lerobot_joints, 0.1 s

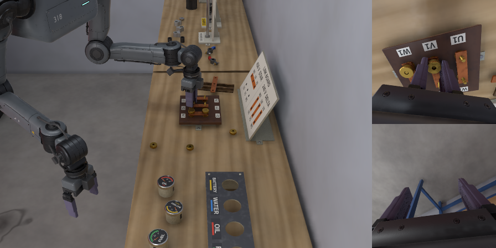R joints -30 -6 9 115 3 -85 -14, 250 -290 833, 0 0 -100, 0 100 0, 94. L joints -13 -6 21 108 -16 -93 -5, 334 333 857, 0 0 -100, -1 100 0, 26. Torso joints 571. Base. Camera 927 -953 1775, -35 73 -59, 90 43 -1
{"right_j1.pos": -29.6, "right_j2.pos": -5.7, "right_j3.pos": 9.4, "right_j4.pos": 115.1, "right_j5.pos": 3.5, "right_j6.pos": -85.0, "right_j7.pos": -14.5, "right_grip.pos": 100, "left_j1.pos": -13.2, "left_j2.pos": -5.9, "left_j3.pos": 20.5, "left_j4.pos": 107.5, "left_j5.pos": -15.6, "left_j6.pos": -93.2, "left_j7.pos": -5.5, "left_grip.pos": 28, "t1.pos": 570.7, "forward.pos": 0.0, "left.pos": 0.0, "turn_left.pos": 0.0}

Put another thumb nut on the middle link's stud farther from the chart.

{"right_j1.pos": -29.6, "right_j2.pos": -5.8, "right_j3.pos": 9.4, "right_j4.pos": 115.1, "right_j5.pos": 3.5, "right_j6.pos": -85.0, "right_j7.pos": -14.5, "right_grip.pos": 100, "left_j1.pos": -11.8, "left_j2.pos": -7.2, "left_j3.pos": 24.3, "left_j4.pos": 106.7, "left_j5.pos": -28.3, "left_j6.pos": -93.3, "left_j7.pos": -26.2, "left_grip.pos": 0, "t1.pos": 570.6, "forward.pos": 0.0, "left.pos": 0.0, "turn_left.pos": 0.0}
